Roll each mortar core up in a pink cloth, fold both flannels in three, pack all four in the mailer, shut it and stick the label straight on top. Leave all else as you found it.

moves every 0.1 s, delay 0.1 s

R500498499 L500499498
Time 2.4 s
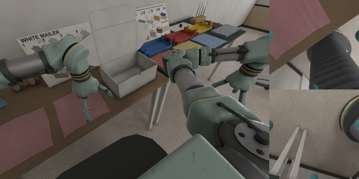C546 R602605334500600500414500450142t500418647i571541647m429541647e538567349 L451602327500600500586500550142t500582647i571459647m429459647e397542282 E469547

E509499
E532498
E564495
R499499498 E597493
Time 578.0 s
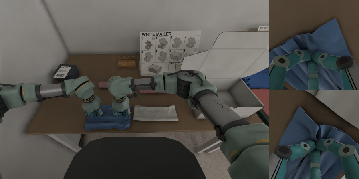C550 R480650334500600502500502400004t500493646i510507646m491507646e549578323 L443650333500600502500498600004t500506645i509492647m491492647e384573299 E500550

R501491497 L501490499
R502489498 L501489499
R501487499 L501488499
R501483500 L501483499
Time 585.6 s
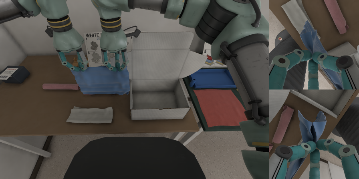C550 R484575343500600500499500400004t500495645i510507647m490508647e550523321 L446575343500600500501500600004t500505645i510492647m490492647e390528303 E500550

hold
hold
hold
hold
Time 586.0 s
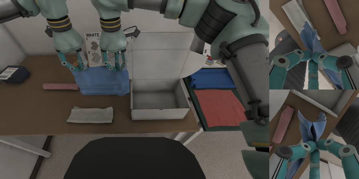C550 R483575343500600500499500400004t500495645i510507647m490508647e550523321 L446575343500600500501500600004t500505645i510492647m490492647e390529303 E500550

hold
hold
hold
R502499498
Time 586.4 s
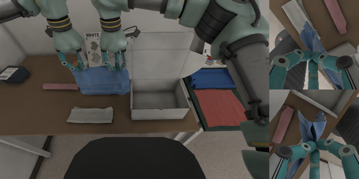C550 R483575343500600500499500400004t500495645i510507647m490508647e550523321 L446575343500600500501500600004t500505645i510492647m490492647e390529303 E500550

R508499498 L508499498
R516499499 L516499498
R528499499 L528498498
R537498499500499500500 L536498498500499500500
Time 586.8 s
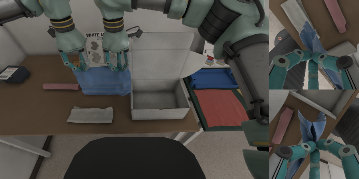C550 R487575343500600500499500400004t500495645i510507647m490507647e553523321 L449575343500600500501500600004t500505645i510492647m490492647e392529304 E500550

R542498499 L542498498
R542498499 L543499498500499500500
R542499499 L542499498500499500500
R541499499 L541499498
